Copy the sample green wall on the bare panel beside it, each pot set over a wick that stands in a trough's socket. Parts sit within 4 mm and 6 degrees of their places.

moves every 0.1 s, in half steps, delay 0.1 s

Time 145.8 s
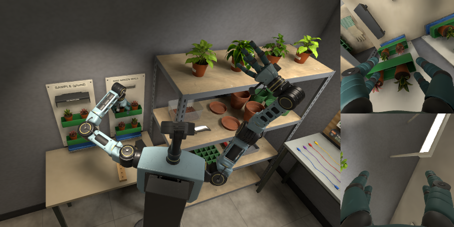C541 R582588445431468564477425438112t519434631i519566631m481566631r481434631e613678434 L446759544501597525400499508075t519546631i519454631m481454631r481546631e412736469

L551582480489592502500
L552580486491592504500e507508507
L551578490493590505500
L549576489495590505500
L549576491495590505500
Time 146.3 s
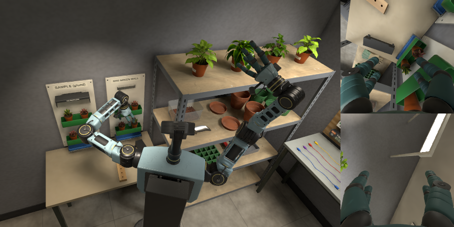C541 R582588445431468564477425438112t519434631i519566631m481566631r481434631e613678434 L455775540511598514424499564075t519546631i519454631m481454631r481546631e412739469

L549576491494592507500
L549578491496592507500
L549578491498592508500
L549578489500590508500
L547578487500590508500
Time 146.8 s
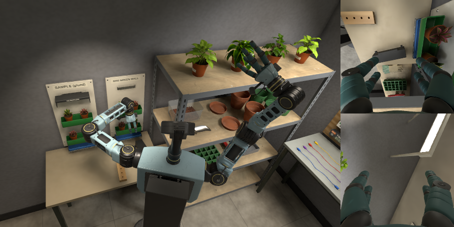C541 R582588445431468564477425438112t519434631i519566631m481566631r481434631e613678434 L465790539511599503475500597075t519546631i519454631m481454631r481546631e415742475

L549580488502590509500
L549584488502592509500
L552588486502592509500
L554590484505592507500e536524536
L558596483505590507500
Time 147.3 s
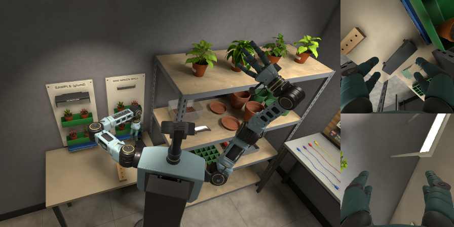C541 R582588445431467564477425438112t519434631i519566631m481566631r481434631e613678434 L474807537505600498536500593075t519546631i519454631m481454631r481546631e420747481

L559600481507588506500
L555594482505576505500
L546578485505560503500
L531550490504536501500
L516526493
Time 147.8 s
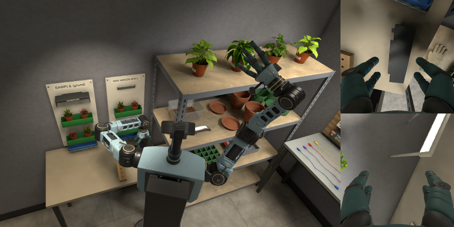C541 R582588445431467564477425438112t519434631i519566631m481566631r481434631e613678434 L485825534500600499580501560075t519546631i519454631m481454631r481546631e428753487

hold
hold
hold
hold
hold
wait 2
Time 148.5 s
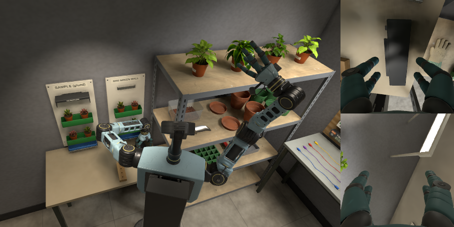C541 R582588445431467564477425438112t519434631i519566631m481566631r481434631e613678434 L487829534500600500584500554075t519546631i519454631m481454631r481546631e429754488

L498500498
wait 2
L498512498
L498526498500502502500
L498546498
L498556498t500494500i500506500m500506500r500495500
L498556498
